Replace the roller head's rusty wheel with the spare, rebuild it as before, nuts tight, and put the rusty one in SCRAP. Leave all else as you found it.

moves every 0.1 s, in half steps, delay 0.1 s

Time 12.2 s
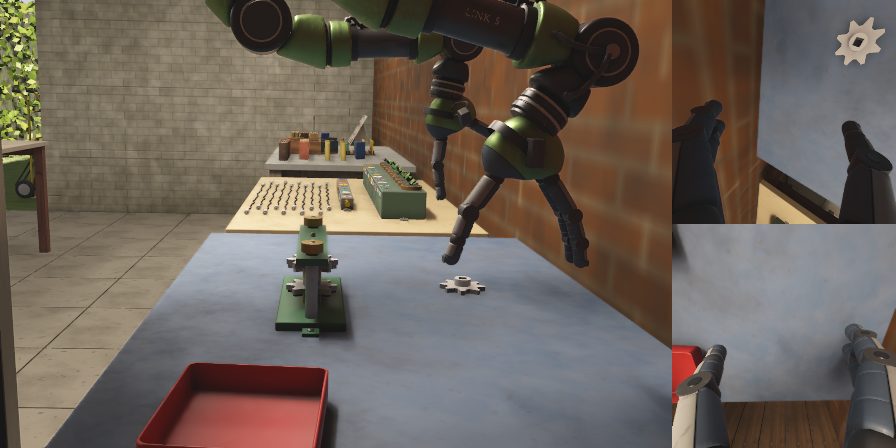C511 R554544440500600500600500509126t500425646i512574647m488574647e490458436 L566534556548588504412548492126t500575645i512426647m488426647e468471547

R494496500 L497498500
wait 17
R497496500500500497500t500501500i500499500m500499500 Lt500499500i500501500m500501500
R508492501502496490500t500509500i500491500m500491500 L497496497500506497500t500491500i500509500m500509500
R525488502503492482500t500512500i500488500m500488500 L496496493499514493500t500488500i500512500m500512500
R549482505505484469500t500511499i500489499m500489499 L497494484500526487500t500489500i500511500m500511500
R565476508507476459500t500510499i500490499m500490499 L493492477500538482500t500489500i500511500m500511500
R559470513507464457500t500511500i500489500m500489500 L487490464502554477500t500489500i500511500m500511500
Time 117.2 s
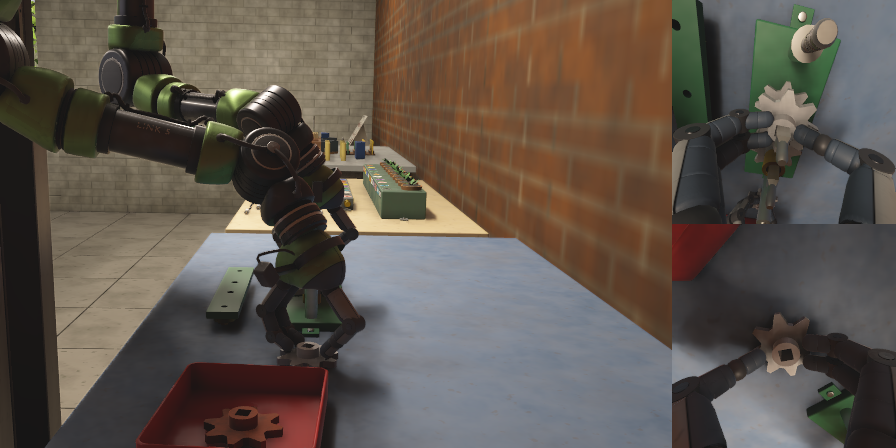C511 R495579446501600500418501558035t500474629i512525631m488526631e400494442 L494565509500600500599500513018t500518628i512482630m488482630e411496561

Rt500505500i500495500 Lt500501500i500498500m500498500
Rt500504500i500495500m500495500 Lt500502500i500497500m500497500
Ri500495500m500495500 Lt500504499i500496500m500496500
Rt500500501i500498500m500498500 Lt500506500i500494500m500494500
Rt500503498i500498499m500499499 Lt500506500
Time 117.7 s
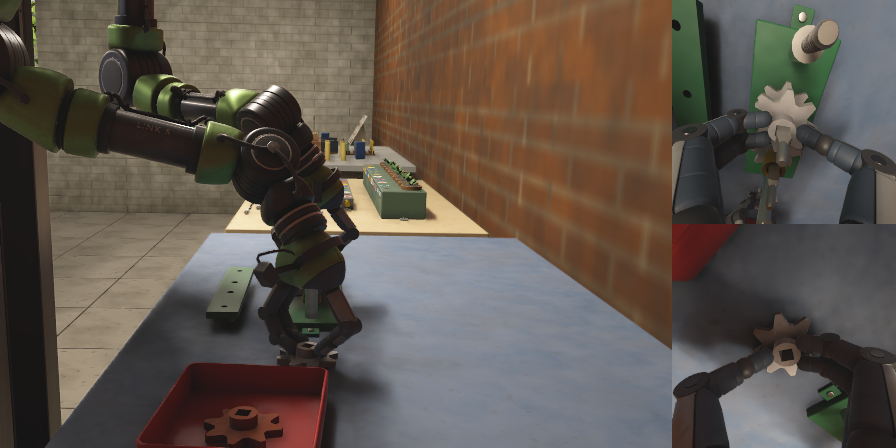C511 R495579446500600500418501558020t500481630i512519631m488519631e400494442 L494566509500600500599500513024t500521628i512479631m488479630e411496561

Rt500508495i500496497m500496497 Lt500504501
Rt500510493i500494496m500494496
Rt500509495m500494497
R498492501i500492497m500493497 L498490501
R498482501 L498476501
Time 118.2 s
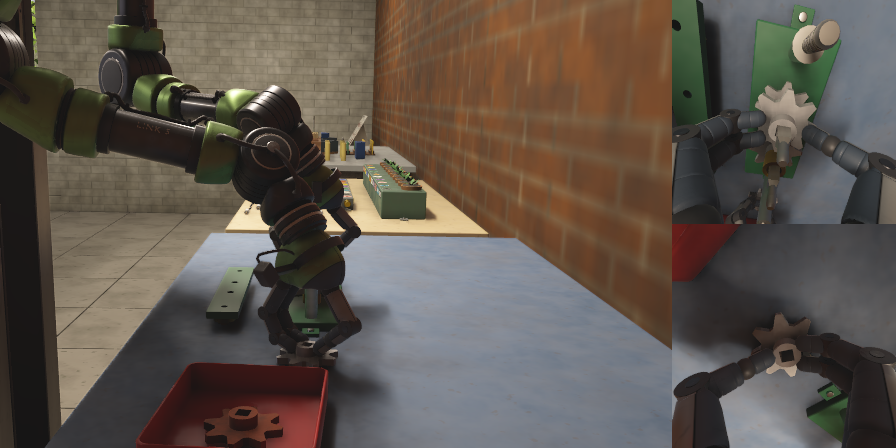C511 R495579446500600500418501558019t500483628i512519630m488519630e400494442 L494566509500600500599500513034t500526629i512474631m488475630e411496562

R498456501500496500500 L498450501
R498424504500490500500 L498420501
R498398507500484500500 L498406504500498500500
R498382513500478500500 L497412515500494500500
R497382521500476500500 L498434531500490500500
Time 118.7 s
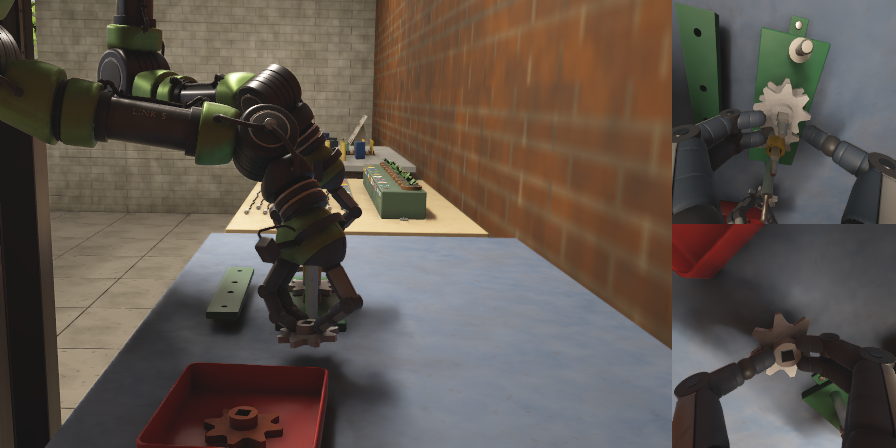C511 R495569446500600500416501555018t500484628i512519631m488519630e397493442 L494556509500600500599500513035t500527629i512474631m488475630e410495562

R498388531500476500500 L496458548500486500500
R498402547500478500500 L496478572500484500500
R497420564501480502500 L497490598500480500500
R498442586501478502500 L497496619500476500500
R496466606501478502500 L496498636502472499500
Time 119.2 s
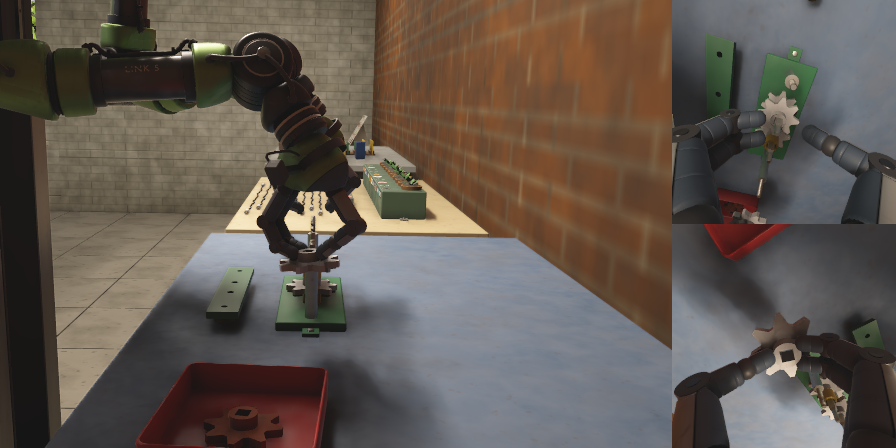C511 R495549453501600500409501542018t500484628i512519631m488519630e394492439 L494547519500600500598500522035t500527629i512474631m488475630e406495564

R498484623500476500500 L495502641502470499500
R496492636500474500500t500507498i500492496 L496504643502470499500
R497496640500472500500 L496520633503472500500
R497498637501474502500 L494540613503474500500
R497502622503476500500 L496564588503476500500
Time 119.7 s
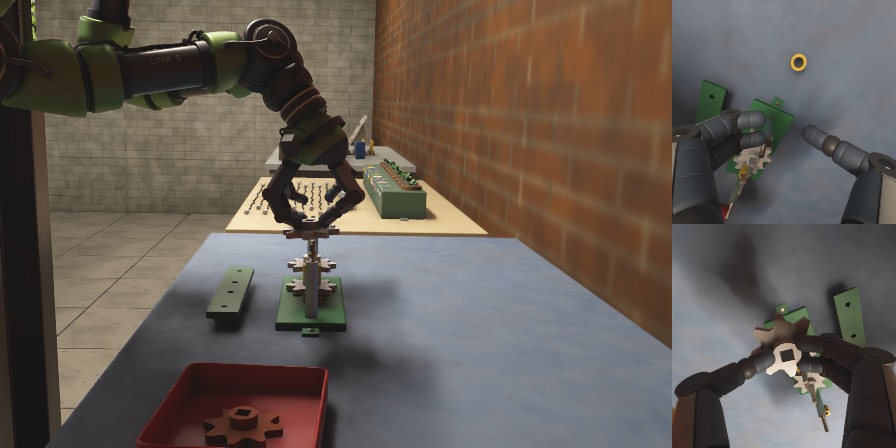C511 R494545475500600499403501526018t500483628i512519631m488519630e404494436 L493548545500600499592501540035t500527629i512474631m488475630e394493563

R497510600503480500500 L495582562502478499500
R496518572503484500500 L496592541502478499500
R497524545501488502500 L497596524502480499500
R497524524 L498586513500482500500
R498516510 L498568507500486500500
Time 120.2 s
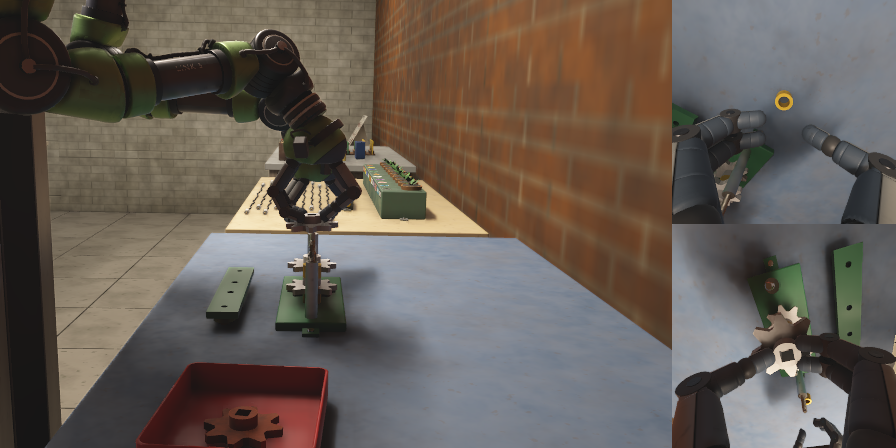C511 R494547494500600500401500513018t500483629i512519631m488519630e412495439 L493563558500600500585500553035t500527629i512474631m488475630e394493559

L500544503
hold
L497508500
hold
hold
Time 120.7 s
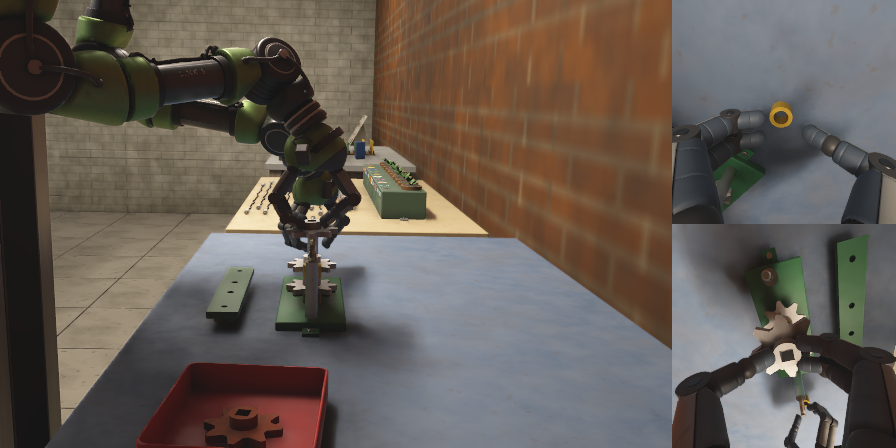C511 R494549496499600500401500512018t500483629i512519631m488519630e413495439 L493572559499600500581501558035t500527629i512474631m488475630e396493559

hold
hold
R499504498502496499500 L497510497502498499500
R499512496500494497500 L497520497
R499536496 L497532497
R500556497 L499538498
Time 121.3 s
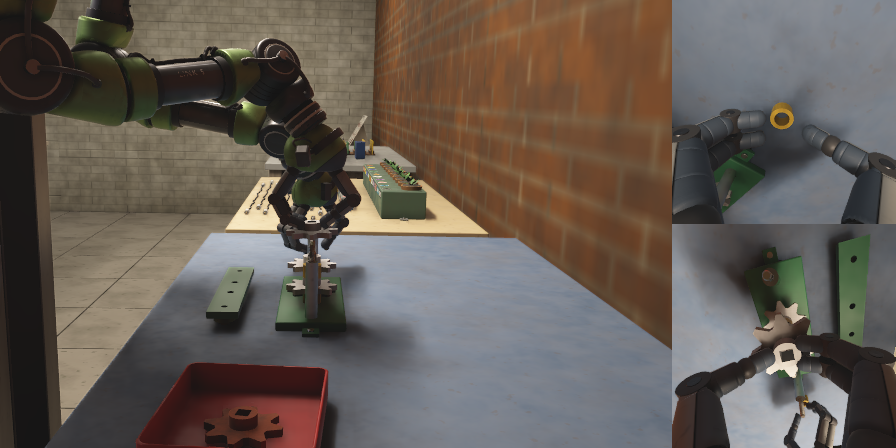C511 R494549496500600500401500511018t500483629i512519631m488519630e413495439 L493572559500600500581500559035t500527629i512474631m488475630e396493559

R499560498500498500500 L497536500
R499552498 L497528500
R499532498
hold
hold
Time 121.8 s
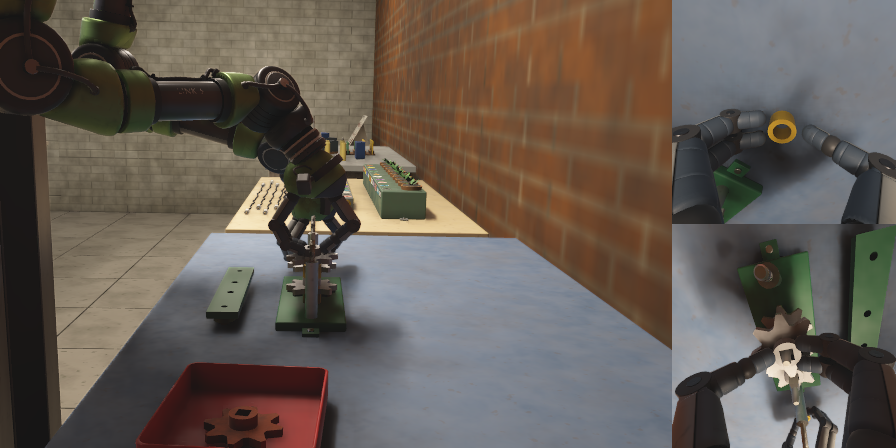C511 R494560495500600500400500509018t500483629i512519631m488519630e413495439 L493579559500600500581500559035t500527629i512474631m488475630e398494559

Ri500491495m500492496
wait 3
Rt500505498i500493497m500494498 Lt500496500i500504500m500504500
Rt500502499i500498499m500498499 Lt500492500i500507500m500507500
Rt500499500i500501500m500501500 Lt500498499i500502499m500502499
Rt500498500i500502500m500502500 Lt500498500i500503500m500502500
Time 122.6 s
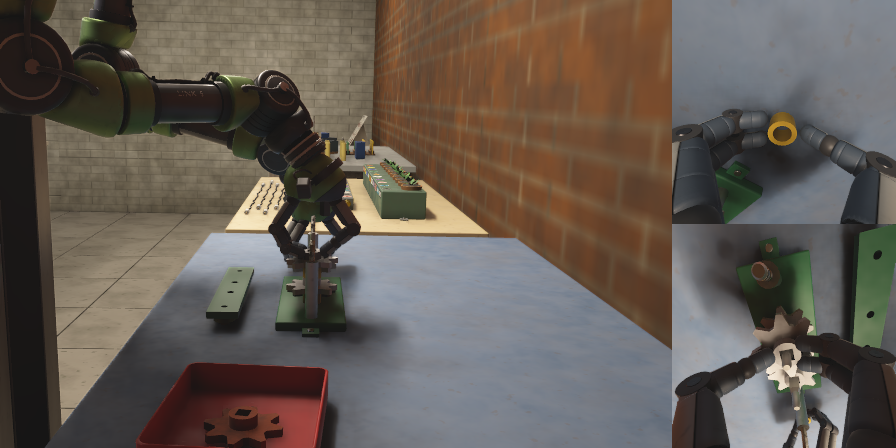C511 R494560495500600500400500509019t500483629i512519631m488519630e413495439 L493580559500600500581500559028t500523629i512477631m488478630e398494559

Rt500497500i500504500m500503500 Lt500496500i500505500m500505500
Rt500496500i500504500m500504500 Lt500496501i500504501m500504501
Rt500488500i500509500m500510500 Lt500496500i500504500m500505500
Rt500490500i500507500m500507500 Lt500498499i500501499m500501499
R498500501 Lt500495496i500504497m500504497
